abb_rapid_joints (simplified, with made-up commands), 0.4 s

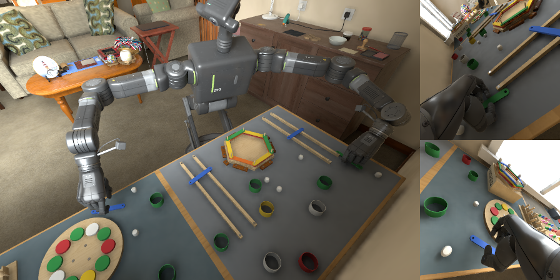R joints 81 89 -62 89 85 -56 8, 526 -564 34, 0 0 -100, 99 -11 0, 12, tips 17 27 106, 17 67 108, 7 43 74, -10 40 66, -21 39 59. L joints 107 51 -97 60 129 -73 -75, 621 335 -1, 0 0 -100, -23 97 0, 4, tips 18 -33 106, 19 -60 108, 6 -44 65, -10 -41 58, -21 -41 53. Torso joints 117. Base. Camera 940 -333 637, -68 20 -70, 31 95 -3
T_ROB_R: MoveAbsJ [81.1,88.5,-62.3,89.1,84.7,-55.9,7.9], v10, fine, tool0;
T_ROB_R: g_MoveTo 12.5;
T_ROB_R: Set_thumb [17.3,27.4,106.4];
T_ROB_R: Set_index [17.4,66.6,107.9];
T_ROB_R: Set_middle [6.5,43.2,74.1];
T_ROB_R: Set_ring [-9.6,40.2,65.9];
T_ROB_R: Set_little [-21.3,39.4,59.2];
T_ROB_L: MoveAbsJ [106.9,51.1,-96.5,59.9,129.0,-73.2,-75.2], v10, fine, tool0;
T_ROB_L: g_MoveTo 3.8;
T_ROB_L: Set_thumb [17.8,-32.9,106.3];
T_ROB_L: Set_index [18.5,-59.8,107.6];
T_ROB_L: Set_middle [6.5,-43.6,65.3];
T_ROB_L: Set_ring [-9.9,-40.9,58.4];
T_ROB_L: Set_little [-21.4,-40.6,52.6];
Set_torso [117.4];
Set_base [0.0,0.0,0.0];

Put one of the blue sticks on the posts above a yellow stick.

T_ROB_R: g_MoveTo 12.7;
T_ROB_R: Set_thumb [17.3,26.7,106.4];
T_ROB_R: Set_index [17.4,66.6,107.8];
T_ROB_R: Set_middle [6.5,43.2,74.2];
T_ROB_R: Set_ring [-9.7,39.9,66.0];
T_ROB_R: Set_little [-21.5,39.8,58.7];
T_ROB_L: MoveAbsJ [111.0,52.0,-95.3,63.8,127.3,-75.1,-68.9], v100, fine, tool0;
T_ROB_L: g_MoveTo 0.1;
T_ROB_L: Set_thumb [18.2,-36.2,104.9];
T_ROB_L: Set_index [19.1,-56.2,106.1];
T_ROB_L: Set_middle [6.5,-44.7,64.6];
T_ROB_L: Set_ring [-10.0,-41.1,58.3];
T_ROB_L: Set_little [-21.0,-40.7,52.4];
